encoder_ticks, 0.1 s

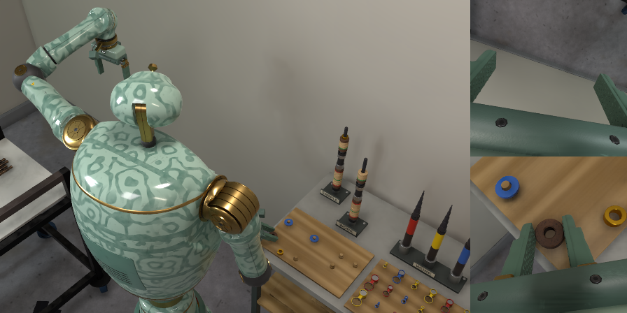R joints 11 10 -55 83 -4 -106 -45, 387 -171 28, 55 -53 -65, -69 -72 1, 31. L joints 124 80 -100 103 153 -139 78, 372 460 478, 0 0 -100, 0 100 0, 110. Torso joints 432. Base. Camera -656 -718 1536, 60 40 -69, 55 -84 -1
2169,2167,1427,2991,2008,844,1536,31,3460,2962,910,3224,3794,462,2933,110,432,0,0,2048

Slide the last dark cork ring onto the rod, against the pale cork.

2167,2167,1431,2999,2010,838,1533,21,3460,2962,910,3224,3794,462,2933,110,432,0,0,2048
